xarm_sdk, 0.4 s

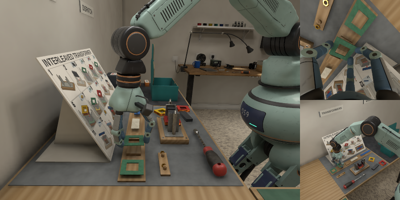R 572 202 50, 4 0 -100, 100 -3 4, 49, tips 0 -54 148, 18 13 149, -18 12 149. Base. Camera 575 658 311, -13 -94 -31, -99 13 3
arm.set_servo_cartesian([572.3, 202.2, 50.3, 177.8, 0.0, 88.0])
arm.set_gripper_position(294)
arm.move_thumb(0.0, -54.2, 147.6)
arm.move_index(18.1, 12.8, 148.8)
arm.move_middle(-17.9, 11.8, 149.3)
base.move(0.0, 0.0, 0.0)

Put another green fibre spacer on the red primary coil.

arm.set_servo_cartesian([526.7, 161.6, 106.6, 177.6, -0.1, 87.2])
arm.set_gripper_position(206)
arm.move_thumb(0.0, -47.5, 147.7)
arm.move_index(15.5, 9.2, 147.7)
arm.move_middle(-14.6, 7.6, 147.4)
base.move(-0.1, 0.0, 0.0)
